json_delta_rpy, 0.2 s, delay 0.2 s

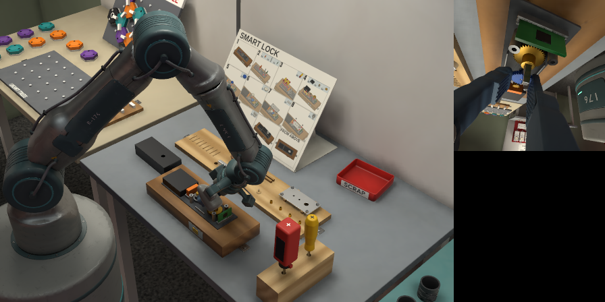R 391 -172 80, 0 63 -78, -99 9 7, 27. Camera -527 -959 1158, 63 49 -61, 61 -79 -1

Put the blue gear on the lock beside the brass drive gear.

{"arm": {"position": {"x": 0.2, "y": -0.3, "z": -2.3}, "grip": 0.00}}
